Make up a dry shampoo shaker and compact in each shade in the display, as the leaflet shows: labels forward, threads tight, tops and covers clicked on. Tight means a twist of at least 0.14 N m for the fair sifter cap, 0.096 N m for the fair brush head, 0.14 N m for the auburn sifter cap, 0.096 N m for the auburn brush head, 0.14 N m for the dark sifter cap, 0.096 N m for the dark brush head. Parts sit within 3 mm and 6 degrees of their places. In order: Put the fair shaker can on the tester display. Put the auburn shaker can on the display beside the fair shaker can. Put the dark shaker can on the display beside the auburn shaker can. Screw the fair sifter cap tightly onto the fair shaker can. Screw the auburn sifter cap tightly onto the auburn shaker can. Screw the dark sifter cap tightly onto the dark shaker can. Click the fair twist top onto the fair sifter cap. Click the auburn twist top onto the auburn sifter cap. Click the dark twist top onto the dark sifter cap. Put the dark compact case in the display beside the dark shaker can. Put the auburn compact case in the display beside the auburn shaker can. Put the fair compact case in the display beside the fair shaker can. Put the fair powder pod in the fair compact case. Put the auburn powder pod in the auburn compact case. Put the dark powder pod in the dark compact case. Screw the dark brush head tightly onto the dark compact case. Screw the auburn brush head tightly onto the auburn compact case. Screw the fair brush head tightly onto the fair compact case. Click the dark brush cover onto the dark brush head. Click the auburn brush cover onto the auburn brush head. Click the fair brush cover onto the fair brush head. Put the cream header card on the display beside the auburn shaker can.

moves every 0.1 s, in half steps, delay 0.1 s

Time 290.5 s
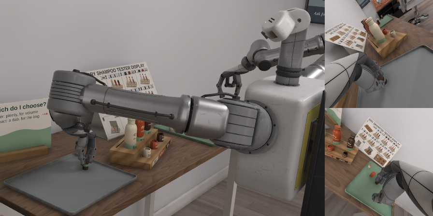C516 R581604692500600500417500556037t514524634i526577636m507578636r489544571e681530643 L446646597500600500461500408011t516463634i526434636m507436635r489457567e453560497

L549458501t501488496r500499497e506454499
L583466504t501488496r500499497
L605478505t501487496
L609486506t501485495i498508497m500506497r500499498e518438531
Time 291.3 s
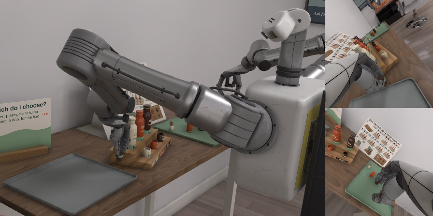C516 R581604692500600500417500556037t514524634i526577636m507578636r489544571e681530643 L478637600499600500461499408011t516462634i526434635m507436635r489455561e459537505

L610494504t501483494e482562506
L607492507t501483494e486562517
L604490519t501483494e496548538
L598490536t501483494e505538561
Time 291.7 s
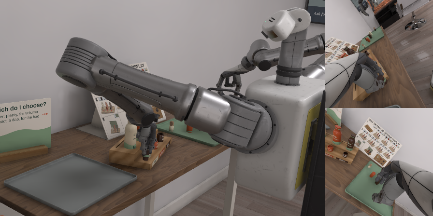C516 R580604691500600500417500556037t514524634i526577636m507578636r489544571e681530643 L501635602499600499461499408011t516462634i526434636m507436635r488453560e457545507

L574490562t501483494e519520582
L549490585t501484494i498510496e529502590
L519488598t501484494e539486591
L497488604t500484494e544478586
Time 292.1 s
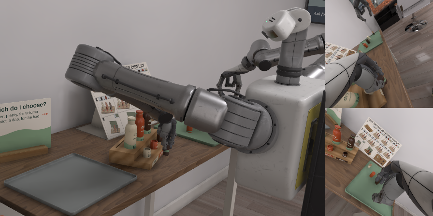C516 R581604692500600500417500556037t514524634i526577636m507578636r489544571e681530643 L516634612500600499461499408011t517462634i526434636m507436635r488453560e461549523

L487488604t501483495e550474581
L485488605t500483494i498509497e556478582
L482488607t500483494e560484581
L482486609t500483494e555506576
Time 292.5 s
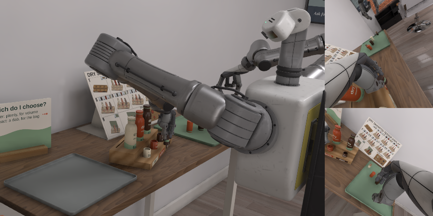C516 R581604692500600500417500556037t514524634i526577636m507578636r489544571e681530643 L516632636501600499461499408011t516462634i526434635m507436635r488453560e471543541

L482486607t500483494
L484488601t500483494
L488490573t500483494
L490494545t500483494
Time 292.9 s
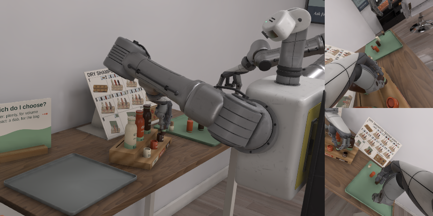C516 R581604692500600500417500556037t514524634i526577636m507578636r489544571e681530643 L513630658501600499460499408011t516462634i526434635m507436635r488453560e481549556

L493494523t500484494
L495496511t500484494
L497496505t500486495i498508497m499506497
L499498504t500489497i499507498m499505498
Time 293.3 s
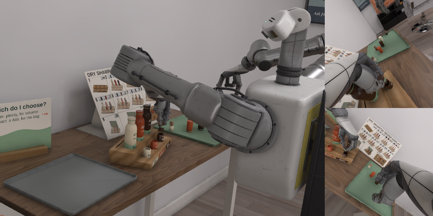C516 R581604692500600500417500556037t514524634i526577636m507578636r489544571e681530643 L511629666500600499461500408011t516462634i526434635m507436635r488453560e484554560

Lt499489497
Lt499489497m500504498
Lt499489497
Lt499488496
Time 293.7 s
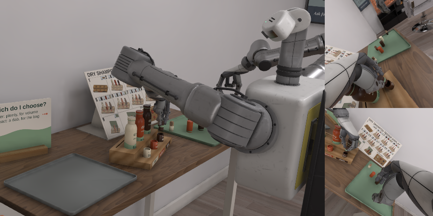C516 R581604692500600500417500556037t514524634i526577636m507578636r489544571e681530643 L511629667500600500461500408011t516463634i527434635m506437635r488453560e485554560

Lt499488496
Lt499488496
Lt499489497
L499508494502500498500t499489497
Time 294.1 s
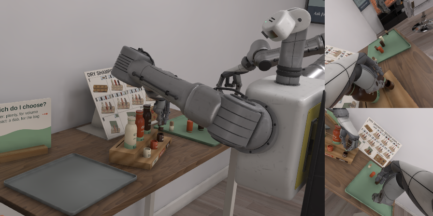C516 R581604692500600500417500556037t514524634i526577636m507578636r489544571e681530643 L511629666500600500461500408011t516462634i527434635m506436635r488453560e485554560

L498516489505500497500t499489497
L498520489t499489496
L499518494t499489496
L501520496t499489496
